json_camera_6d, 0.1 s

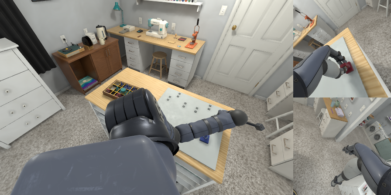R 459 250 104, 0 69 72, 98 -14 13, 96, tips 15 -12 123, 21 106 124, 4 106 125, -13 107 122, -28 104 102. L 465 164 716, 0 69 72, -48 63 -61, 8, tips 15 -35 124, 24 -58 126, 7 -58 125, -10 -40 60, -21 -40 55. Base. Head 79 46. Camera 1541, 0 -69 -72
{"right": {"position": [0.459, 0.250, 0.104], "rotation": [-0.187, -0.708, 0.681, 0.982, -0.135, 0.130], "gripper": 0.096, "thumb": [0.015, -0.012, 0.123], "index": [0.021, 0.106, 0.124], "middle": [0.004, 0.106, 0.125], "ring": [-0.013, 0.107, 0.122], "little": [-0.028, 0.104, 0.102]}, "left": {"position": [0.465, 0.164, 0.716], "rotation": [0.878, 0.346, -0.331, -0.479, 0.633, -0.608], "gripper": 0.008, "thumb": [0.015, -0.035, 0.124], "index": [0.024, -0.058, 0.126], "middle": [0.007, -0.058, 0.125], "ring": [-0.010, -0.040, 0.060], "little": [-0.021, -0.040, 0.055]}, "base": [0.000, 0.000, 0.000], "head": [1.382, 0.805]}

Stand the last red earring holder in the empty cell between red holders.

{"right": {"position": [0.459, 0.250, 0.104], "rotation": [-0.187, -0.708, 0.681, 0.982, -0.135, 0.130], "gripper": 0.096, "thumb": [0.015, -0.012, 0.123], "index": [0.021, 0.106, 0.124], "middle": [0.004, 0.106, 0.125], "ring": [-0.013, 0.107, 0.122], "little": [-0.028, 0.104, 0.102]}, "left": {"position": [0.464, 0.160, 0.712], "rotation": [0.878, 0.346, -0.331, -0.479, 0.633, -0.608], "gripper": 0.000, "thumb": [0.017, -0.047, 0.121], "index": [0.023, -0.052, 0.123], "middle": [0.006, -0.052, 0.123], "ring": [-0.010, -0.041, 0.057], "little": [-0.021, -0.041, 0.053]}, "base": [0.000, 0.000, 0.000], "head": [1.381, 0.806]}
